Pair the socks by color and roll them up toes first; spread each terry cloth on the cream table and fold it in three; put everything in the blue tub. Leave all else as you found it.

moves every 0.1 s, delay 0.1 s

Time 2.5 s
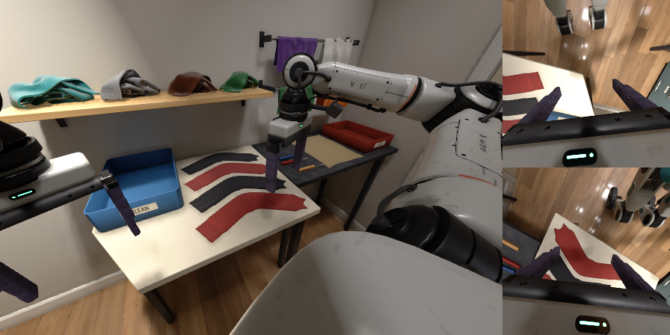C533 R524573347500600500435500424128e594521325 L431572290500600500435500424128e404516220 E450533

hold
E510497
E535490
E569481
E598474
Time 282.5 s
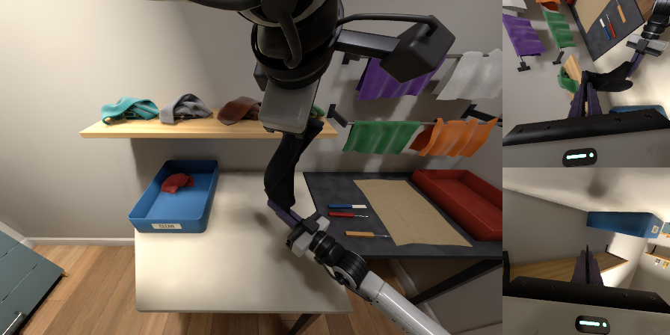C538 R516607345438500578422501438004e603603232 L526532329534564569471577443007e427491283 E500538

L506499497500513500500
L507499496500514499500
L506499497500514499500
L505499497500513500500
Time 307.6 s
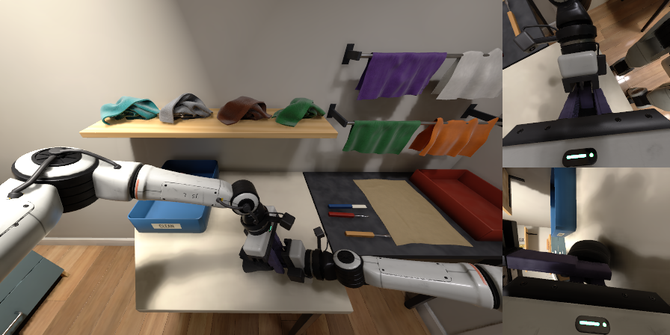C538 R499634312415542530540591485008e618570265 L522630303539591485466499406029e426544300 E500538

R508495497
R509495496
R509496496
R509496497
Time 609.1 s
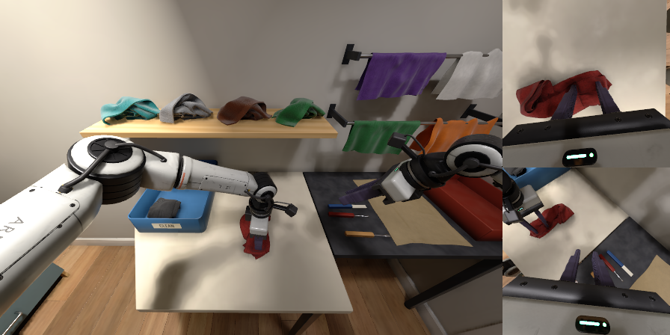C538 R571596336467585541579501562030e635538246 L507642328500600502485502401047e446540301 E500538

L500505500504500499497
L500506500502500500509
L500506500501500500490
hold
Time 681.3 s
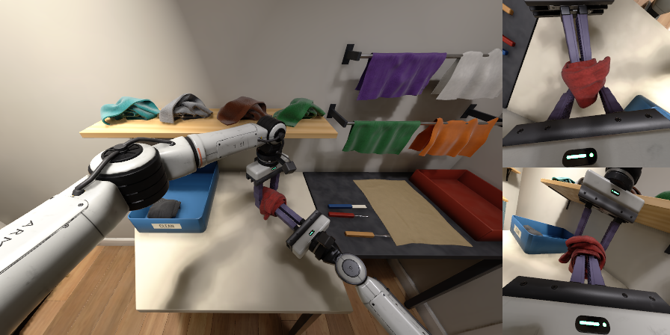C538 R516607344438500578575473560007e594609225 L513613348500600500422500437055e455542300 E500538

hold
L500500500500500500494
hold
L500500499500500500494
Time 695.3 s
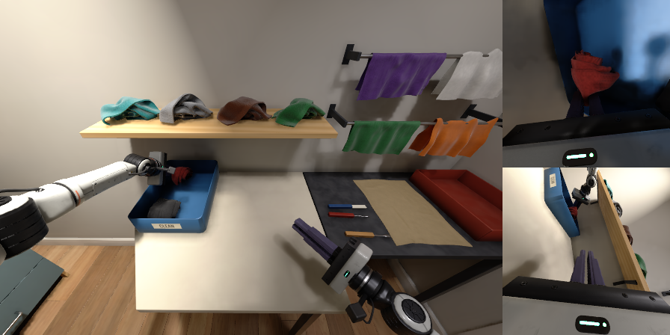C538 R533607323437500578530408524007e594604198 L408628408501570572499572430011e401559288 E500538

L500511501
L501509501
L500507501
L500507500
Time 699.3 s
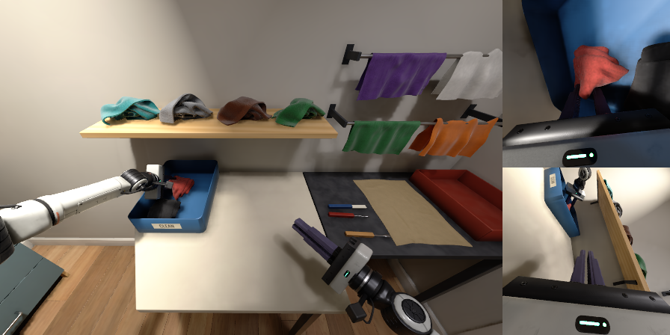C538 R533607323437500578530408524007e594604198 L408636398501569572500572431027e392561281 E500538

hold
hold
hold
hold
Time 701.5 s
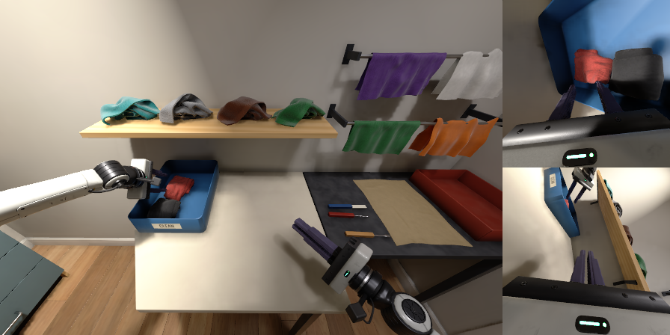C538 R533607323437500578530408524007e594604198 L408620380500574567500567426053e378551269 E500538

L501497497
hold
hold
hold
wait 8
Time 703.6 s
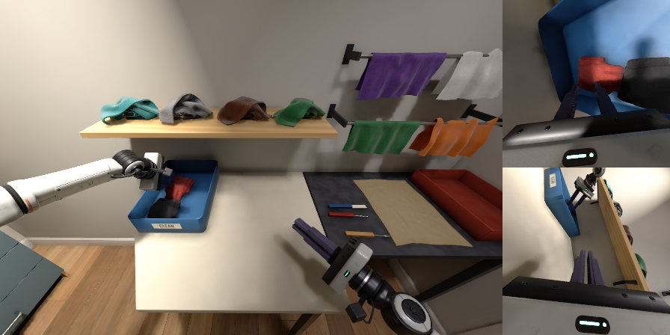C538 R533607323437500578530408524007e594604198 L414623390501578562499562422040e386552279 E500538

L504514517
L504516516500500500494
L503518512
L502518508500500500494
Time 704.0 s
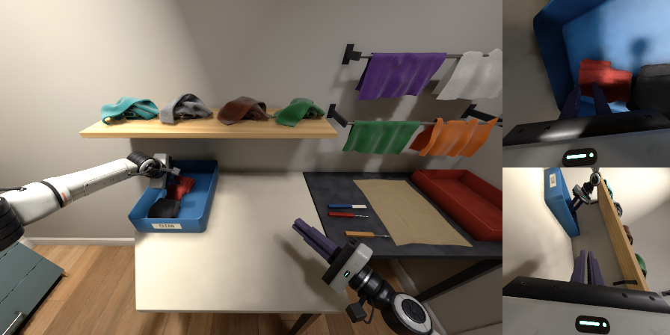C538 R533607323437500578530408524007e594604198 L416630397501579561499561421028e395556285 E500538

L501516504
L501512502500500500494
L500508500
L500505499500500500494
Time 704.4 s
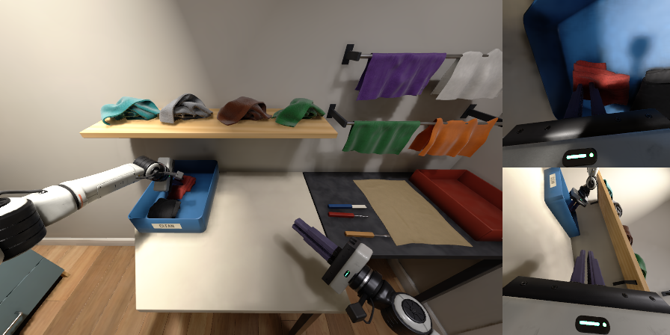C538 R533607324437500578530408524007e594604199 L416635399501579561499561421016e400559288 E500538

hold
hold
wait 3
L499504500500500501503
L499504500500500501503
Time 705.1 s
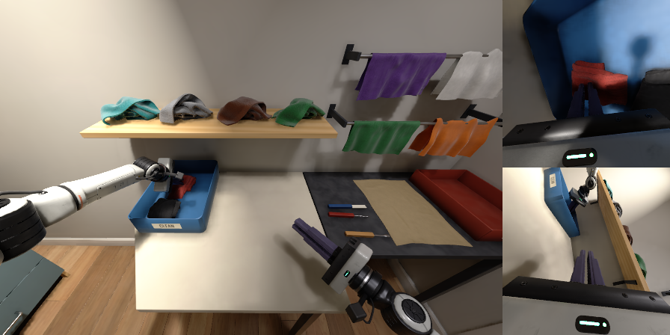C538 R533607324437500578530408524007e594604198 L416636399501579562499562421009e400559288 E500538

L500504499499500500503
L500504499499500500503
L500504499499500500496
hold
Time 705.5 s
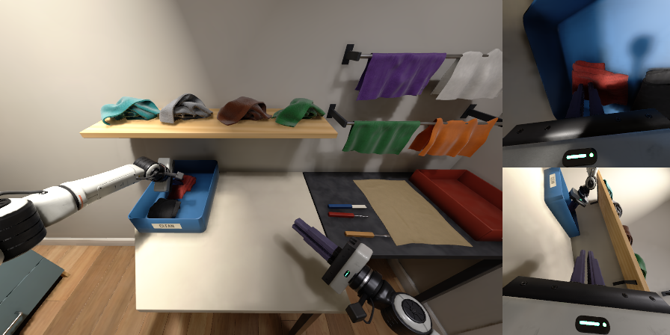C538 R533607324437500578530408524007e594604198 L416636399501579562499562421011e400559288 E500538

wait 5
L501503500
L505503500
L511503499
L517504498500500501500
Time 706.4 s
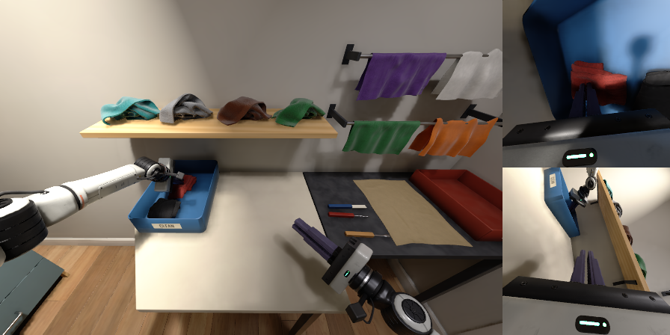C538 R533607324437500578530408524007e594604198 L417636399501579562499562421004e401560288 E500538

L520504498
L522504498
L523505497
L525505497
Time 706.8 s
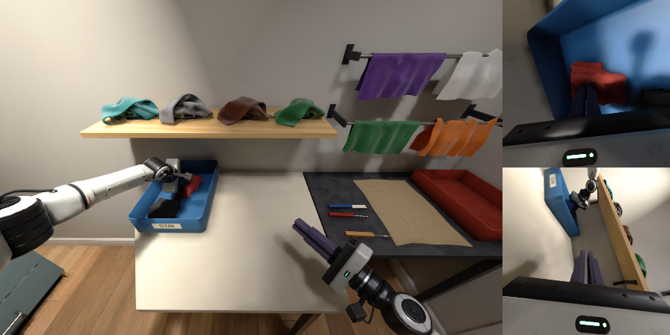C538 R533607324437500578530408524007e594604198 L425636399500578562499562422004e403560289 E500538

L525505496
L524505495
L520505494497500500500
L514507491494500500500
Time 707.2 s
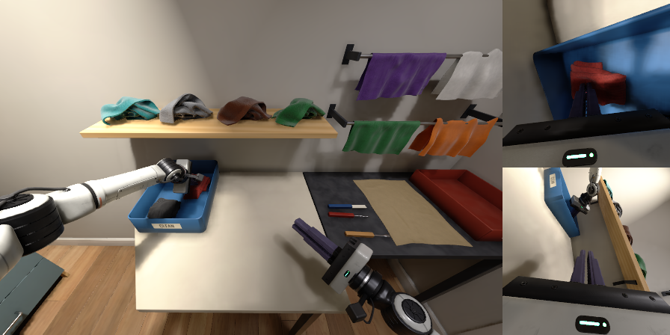C538 R533607324437500578530408524007e594604198 L435636398501578562499562422004e406560291 E500538

L510508486492500501500
L507508479489500501500
L504510474486500500500
L501512473485500500500
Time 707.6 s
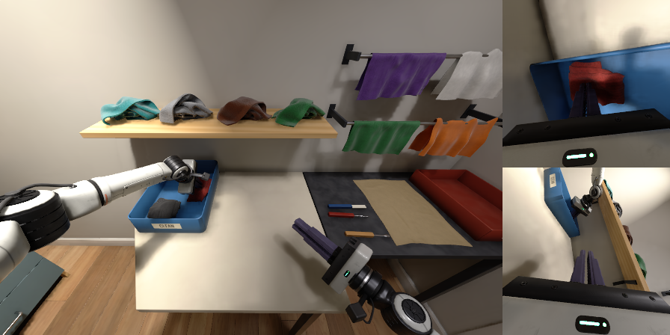C538 R533607324437500578530408524007e594604199 L440637393500584554499554416004e407559292 E500538

L500513473484500500500
L499514472484500501500
L499514472484500501500
L498513476487500501500
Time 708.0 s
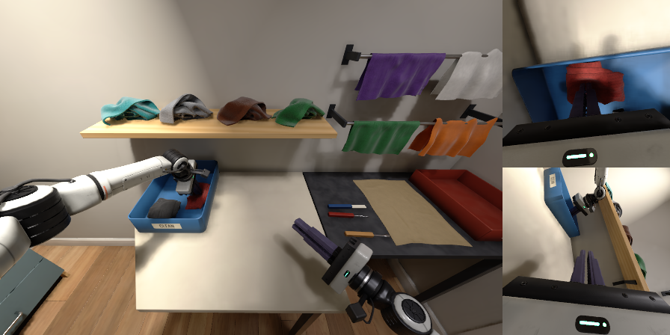C538 R533607324437500578530408524007e594604199 L441638383500593537499537407003e408557293 E500538

L498513482490501501500
hold
L498512493
hold
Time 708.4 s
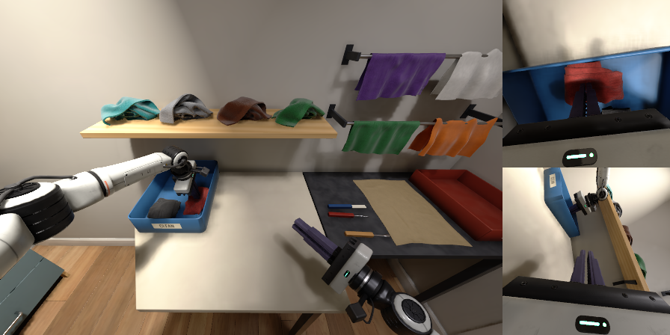C538 R533607324437500578530408524007e594604199 L441638377501597526499526403004e409556294 E500538

hold
hold
L498506494
L498500493498499501500
L498496495
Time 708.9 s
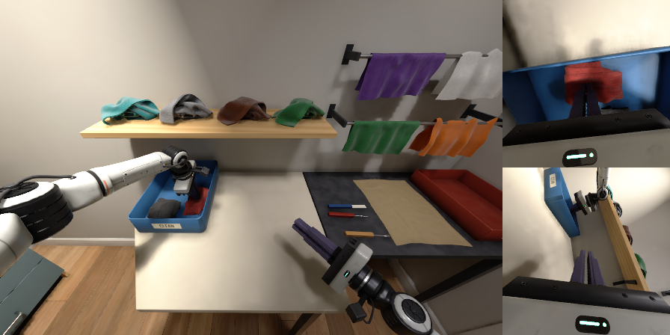C538 R533607324437500578530408524007e594604198 L441638376501597525499525403004e409556293 E500538

L498492497
L499494498499500501500
hold
L500500500
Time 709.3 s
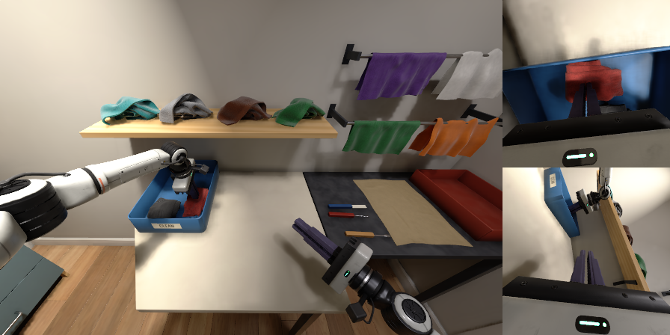C538 R533607323437500578530408524007e594604198 L441635375500597524499524403005e408554293 E500538

hold
hold
L499497500500500500540
L499494500500500500540
L500490499500500500540
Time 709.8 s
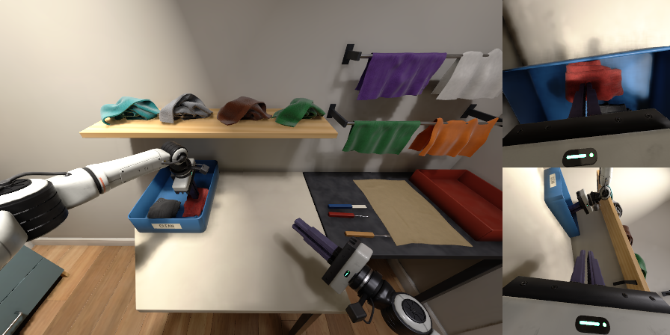C538 R533607323437500578530408524007e594604198 L440635375499597524499524403005e408554293 E500538

L500488499500500500540
L499487499499500499540
L499487499499500499540
L500490500499500500540
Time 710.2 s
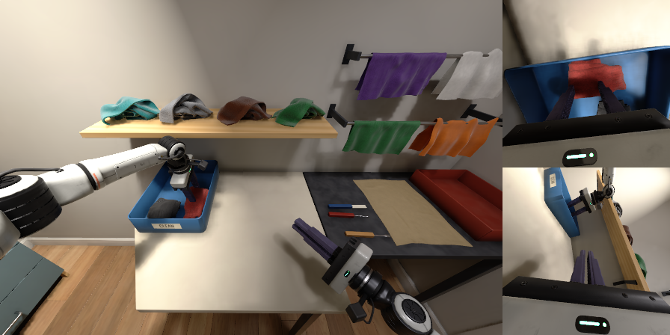C538 R533607323437500578530408524007e594604198 L440630375500597523499523403069e406552293 E500538

L500493500500500500524
hold
hold
L500500500
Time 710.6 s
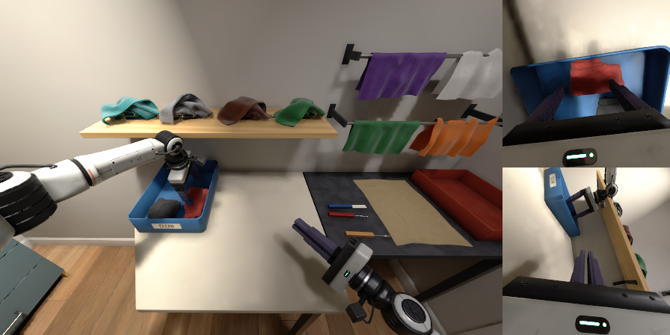C538 R533607323437500578530408524007e594604198 L440626374500597523499523403112e406550293 E500538

hold
L500501500500500500506
L500503502
L500505504
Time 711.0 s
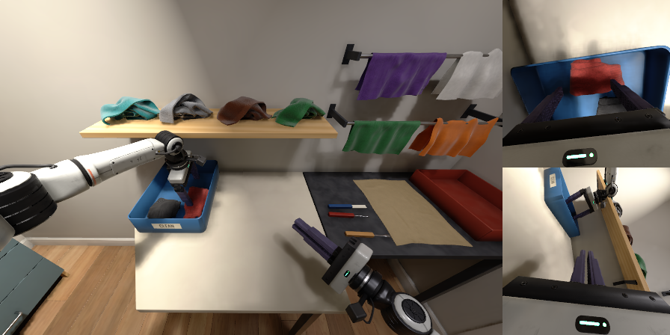C538 R533607323437500578530408524007e594604198 L440627375500597523499523403118e406550293 E500538

L501508506
L500511507
L500512506501501500500
L500513505
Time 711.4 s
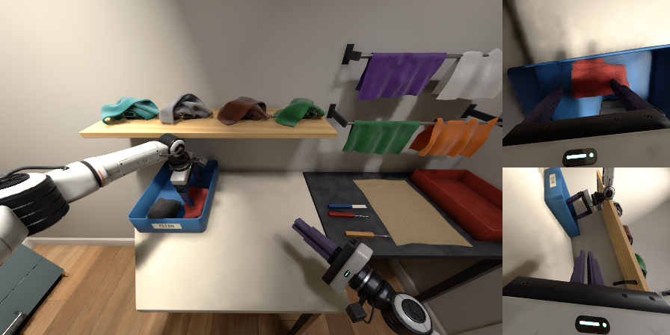C538 R533607323437500578530408524007e594604198 L440630377500597523499523403118e409552294 E500538

L500513503
L500513503
L500511502
L500508500
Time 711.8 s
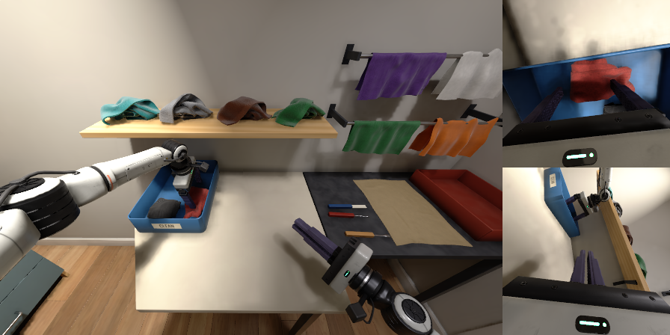C538 R533607323437500578530408524007e594604198 L440636379501597524498524403118e412555295 E500538

L500505500
hold
hold
L499504498
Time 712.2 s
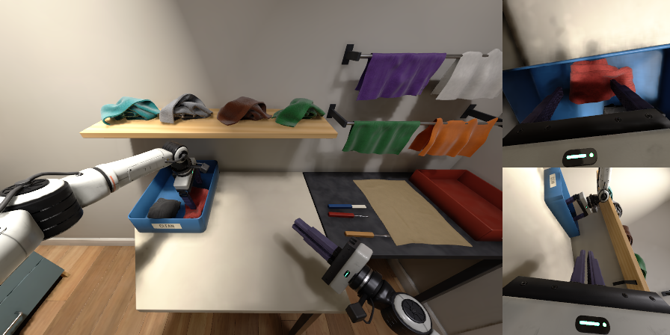C538 R533607324437500578530408524007e594604198 L440637379501597523498523403118e413556295 E500538

L499505495499499500500
L499507492498499501500
L500507490497500501500
L500507489496500500500
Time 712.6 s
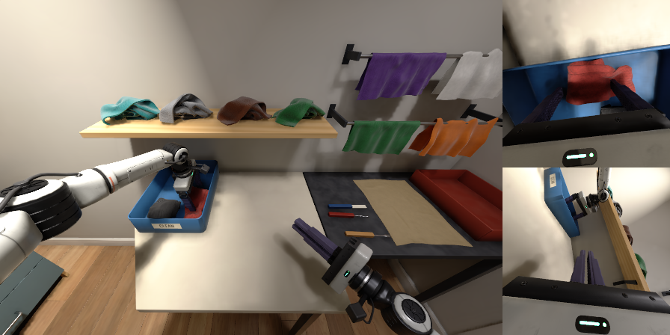C538 R533607323437500578530408524007e594604198 L440638376500598521499521402118e412556295 E500538

L499508488495499500500
L499509487493499500500
L499509488492500500500
L500509490494500500500
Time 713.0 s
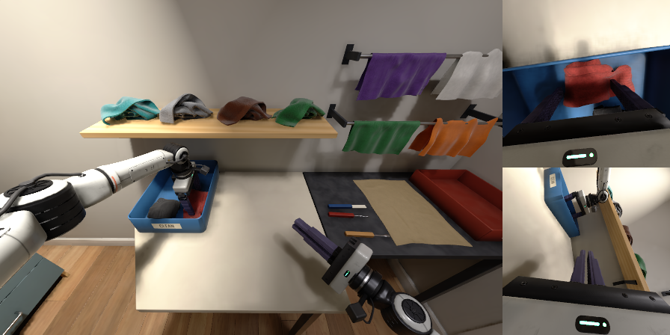C538 R533607324437500578530408524007e594604198 L440640371500599511500511401118e413556295 E500538

L500507492496500500500
L500506495
hold
L499505499500500501500
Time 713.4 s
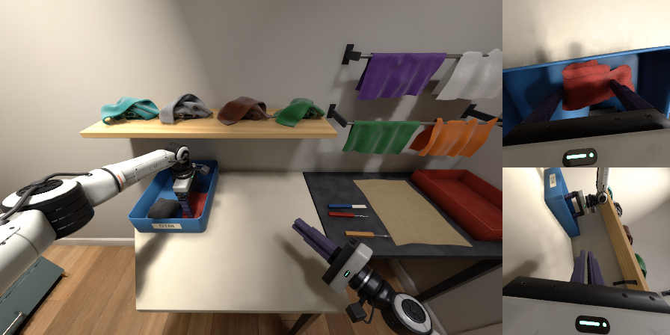C538 R533607323437500578530408524007e594604198 L440641369500600505500505400118e416557296 E500538

hold
hold
hold
L500504500
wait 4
L499502501
L499500502502501500500
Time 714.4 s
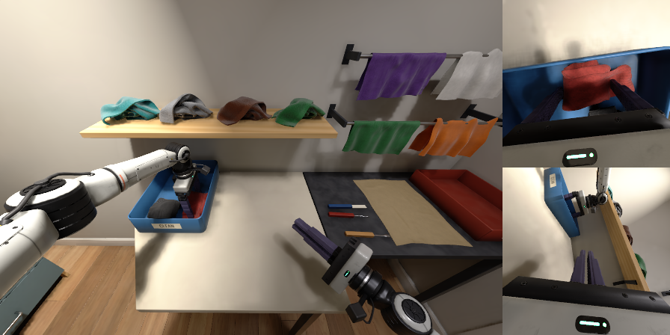C538 R533607324437500578530408524007e594604198 L440641369500600505500505400118e417557296 E500538

hold
hold
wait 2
L499500502501500500494
L499499504
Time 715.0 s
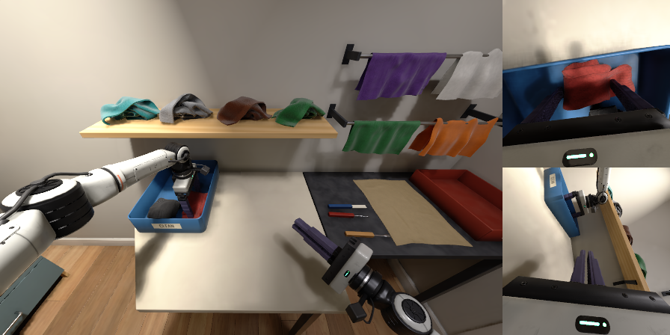C538 R533607323437500578530408524007e594604198 L440641369500600506499506400119e416557296 E500538

L500498506501500499494
L501497505501500499494
L501498503
L500499501501500500494
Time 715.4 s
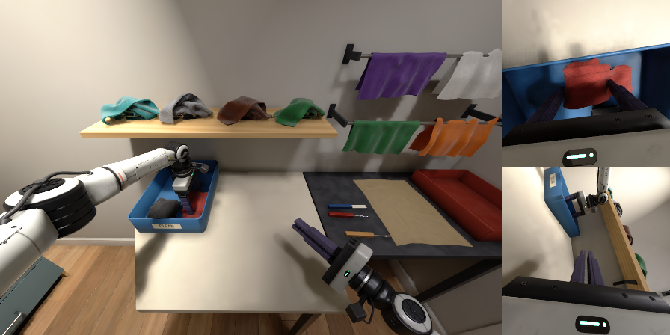C538 R533607323437500578530408524007e594604198 L440640371501600507499507400107e417556296 E500538

hold
L500500500500500500494
hold
L500500500500500500494
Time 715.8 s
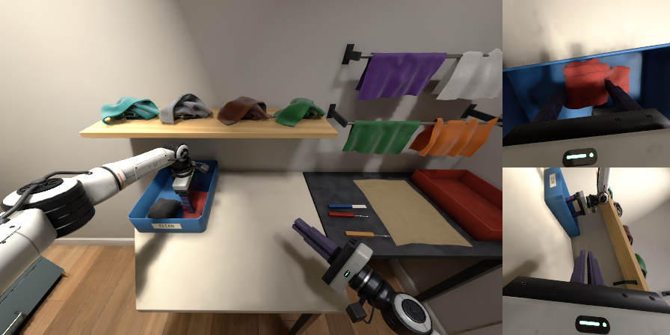C538 R533607323437500578530408524007e594604198 L440640371501600508499508400095e417556296 E500538

hold
L500500500500500500497
hold
hold
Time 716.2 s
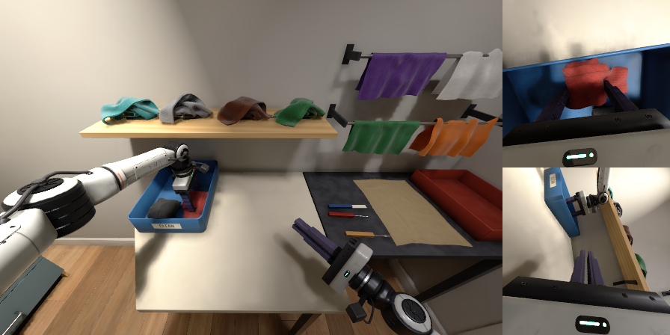C538 R533607323437500578530408524007e594604198 L440640371501600507499507400086e417556296 E500538

L500499500501500500494
L500498499
L499497498502500501494
L500497498
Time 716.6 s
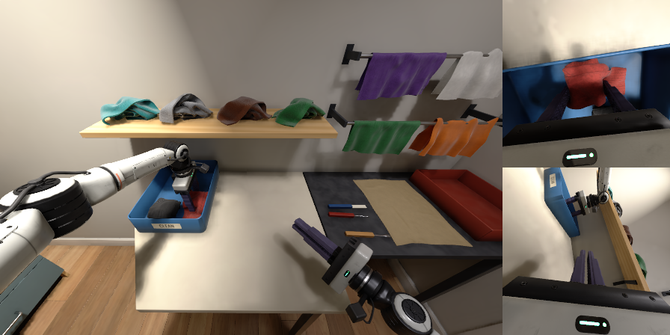C538 R533607323437500578530408524007e594604198 L440639371501600508499508400080e416556296 E500538

L500498499501500500494
hold
L500500500500500500494
hold
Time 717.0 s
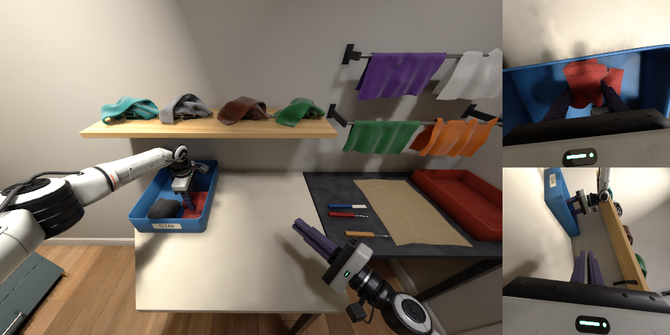C538 R533607323437500578530408524007e594604198 L440638370500599510499510401069e413555295 E500538

L500500500500500500497
hold
hold
L500498499501500500494
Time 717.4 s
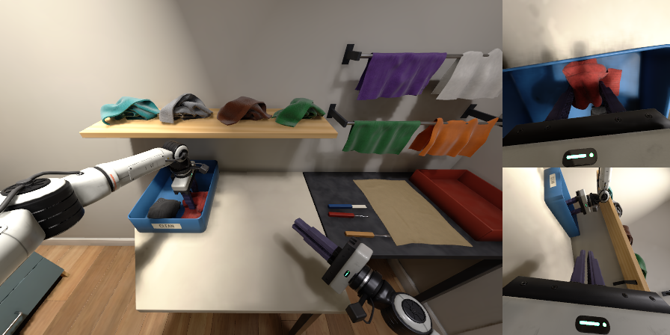C538 R533607323437500578530408524007e594604198 L440638370500599510499510401060e413555295 E500538

L499496499503500500500
L499496499503500500494
L499496498503499500500
L499496498503499500494
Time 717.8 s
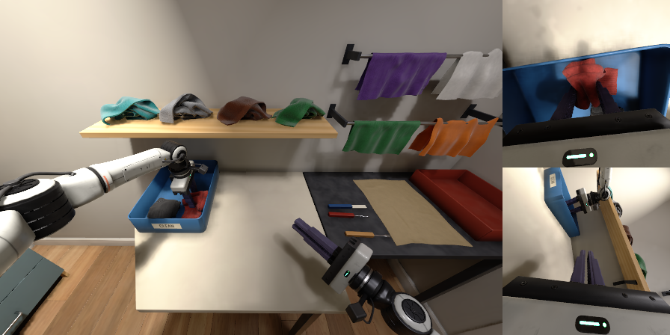C538 R533607323437500578530408524007e594604198 L440637370500599513499513401048e410555294 E500538

L499496498503500499500
L500497499502500499494
hold
L500500500500500500494
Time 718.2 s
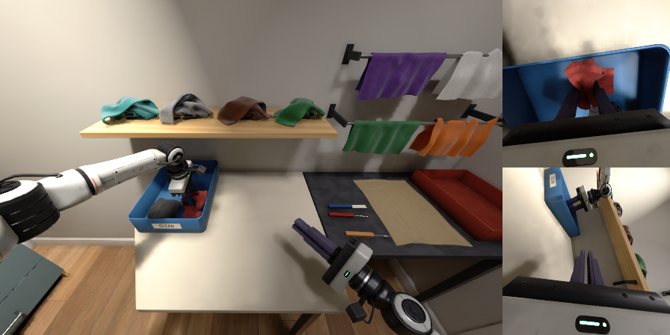C538 R533607323437500578530408524007e594604198 L439635369500598518500518402037e405554292 E500538

hold
L500501500499500500494
hold
L500500500500500500494
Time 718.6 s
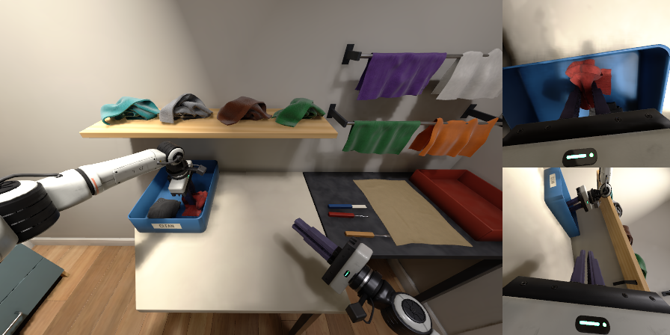C538 R533607323437500578530408524007e594604198 L439635369500598517500517402026e406554292 E500538

L499496501503500500500
L497490502505500500496
L494483504508501501500
L493479507512501500500
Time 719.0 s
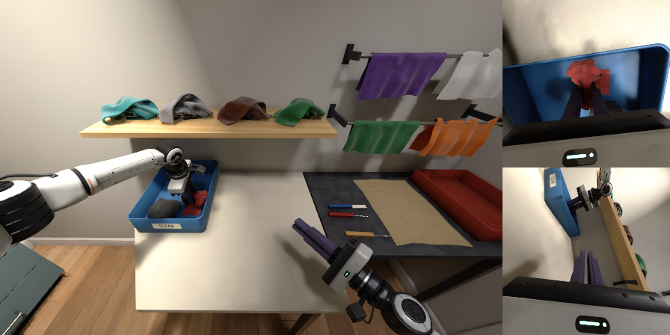C538 R533607323437500578530408524007e594604198 L439633370500598521500521402021e403553291 E500538

L491479509514500500500
L490483510514500500500
L489488511512500500500
L488493511510500499500
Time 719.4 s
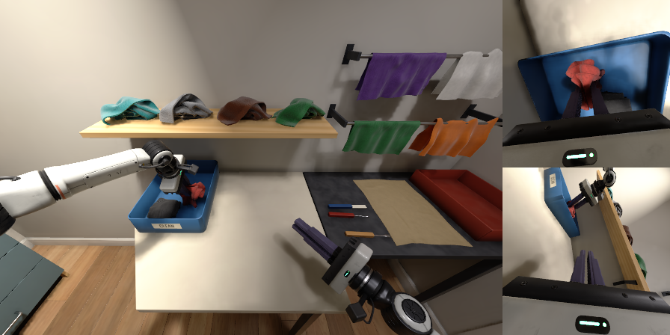C538 R533607323437500578530408524007e594604198 L435625373500592540499540408021e394550285 E500538

L487496513510500499500
L485497514510500500500
L484496516510500500500
L482497518510500500500
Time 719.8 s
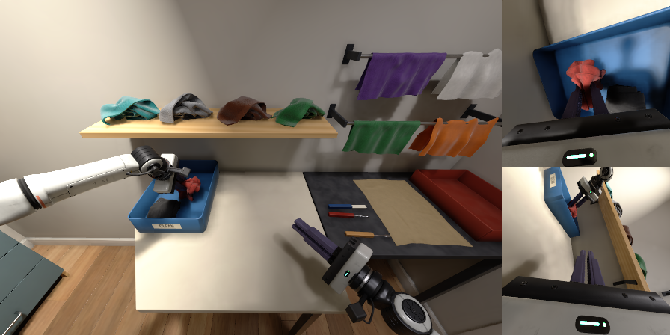C538 R533607323437500578530408524007e594604198 L429622379500585553499553415021e389551281 E500538

L484498516508500500500
L488498512506500500500
L493498508504500500500
L497500503
